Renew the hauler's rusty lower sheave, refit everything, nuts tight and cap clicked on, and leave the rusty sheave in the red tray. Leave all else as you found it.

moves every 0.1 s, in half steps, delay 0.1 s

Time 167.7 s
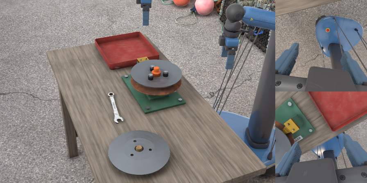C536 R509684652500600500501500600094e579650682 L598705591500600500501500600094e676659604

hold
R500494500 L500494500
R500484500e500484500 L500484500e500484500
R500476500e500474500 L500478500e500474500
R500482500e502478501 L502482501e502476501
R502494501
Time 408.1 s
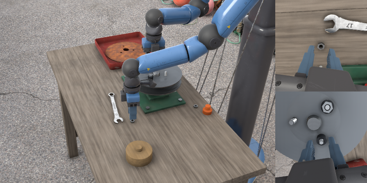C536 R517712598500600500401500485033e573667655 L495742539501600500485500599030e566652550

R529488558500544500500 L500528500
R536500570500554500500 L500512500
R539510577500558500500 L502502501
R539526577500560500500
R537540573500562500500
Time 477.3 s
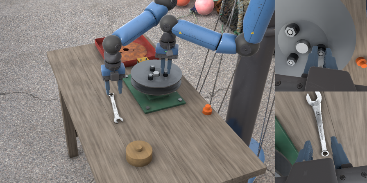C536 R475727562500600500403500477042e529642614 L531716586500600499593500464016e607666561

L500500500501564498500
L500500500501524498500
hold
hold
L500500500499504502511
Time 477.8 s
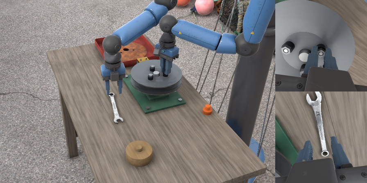C536 R475727562500600500403500477042e529642614 L531716586500600500573500432016e606666561

hold
L500500500500502500500
hold
hold
hold
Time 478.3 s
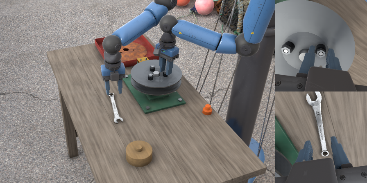C536 R475727562500600500403500477042e529642614 L531716586500600500572500431027e607666561

R502480501
R502458501
R502438501
R500428500 L500498500
R500438500 L501486498
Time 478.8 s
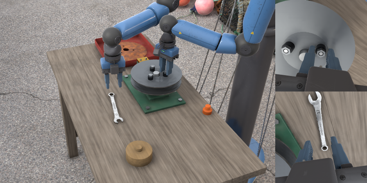C536 R475714562500600500403499477042e532645617 L531716586500600500572500431027e607666561

R500456500 L504474497500494500508
R500480500 L516476490500474500500
R500494500 L531484480500452500500
L545490469500432500500
L555492463500418500500
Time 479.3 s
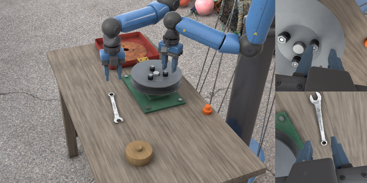C536 R475708562500600500403500477042e533646617 L537710582500600500591500459035e613667559

L559494460500412500500
L559498460500412500500
L559498460500412500500
L559498460499410497500
L559500460499410497500
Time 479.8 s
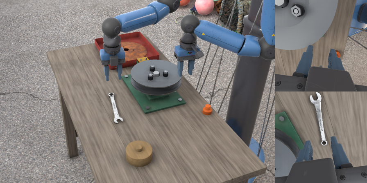C536 R475708562500600500403500477042e532646617 L554709571500600500591500542035e631666555

L559500460500410500500
L560500461500412500500
L560500461498412499500
L556500461498416499500
L551500466500422500500
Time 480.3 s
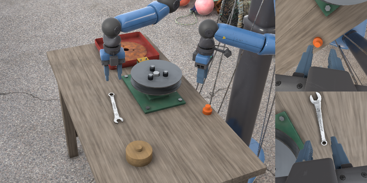C536 R475708562500600500403500477042e532646617 L570709560500600500529500596035e650661556

R500500500 L541502474500440500500
L525500482500460500500
L512500490498480499500
hold
R500500500
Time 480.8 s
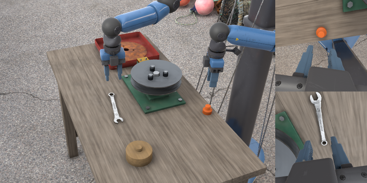C536 R475708562500600500403500477042e533646617 L577710556500600500496500600035e656658560

hold
L502500501
R502508501e500510500 L502508501e500510500
R500524500e500524500 L500524500e499524502
R500540500e500536500 L500538500e499536502
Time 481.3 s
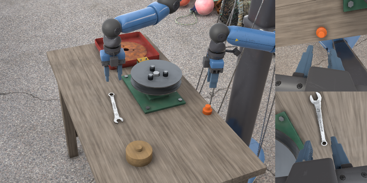C536 R475711562500600500403500477042e533648617 L577712556500600500496500600035e656660560

R500548500e500540500 L500548500e500540500
R500550500e500540500 L500550500e500540500
R500542500e500540500 L500542500e499540502
R500538500e500540500 L500538500e499540502
R500536500e500540500 L500538500e499540502
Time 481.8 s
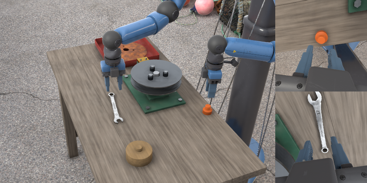C536 R475724562500600500403500477042e532659617 L577725556500600500496500600035e656671560

R500536500e500540500 L499536502e500540500
R500528500e500540500 L499526502e500540500
Re500526500 L500512500e499526502
hold
L502500501
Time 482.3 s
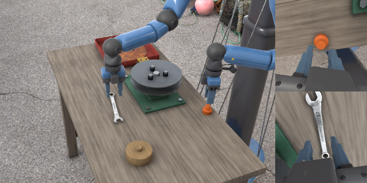C536 R475729562500600500403500477042e533667617 L576731556500600500496500600035e656679560

hold
hold
R500522500 L500516500
R500546500 L500530500
R500562500 L500536500
